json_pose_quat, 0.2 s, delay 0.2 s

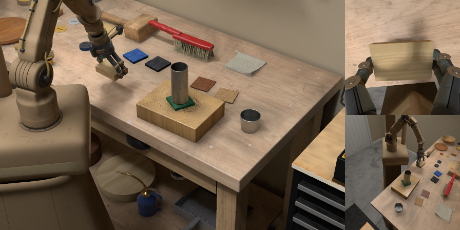R 257 286 963, 21 17 -96, 66 -75 1, 85, tips 0 -50 123, 10 49 124, -10 49 123. Camera 320 -1280 1986, 6 78 -62, 99 -10 -3
{"arm": {"position": [0.257, 0.286, 0.963], "rotation": [0.042, -0.927, -0.351, -0.127], "gripper": 0.085, "thumb": [0.000, -0.050, 0.123], "index": [0.010, 0.049, 0.124], "middle": [-0.010, 0.049, 0.123]}}

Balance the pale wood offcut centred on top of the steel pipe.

{"arm": {"position": [0.306, 0.242, 1.038], "rotation": [0.031, -0.947, -0.293, -0.127], "gripper": 0.071, "thumb": [0.000, -0.039, 0.124], "index": [0.010, 0.041, 0.124], "middle": [-0.010, 0.041, 0.124]}}
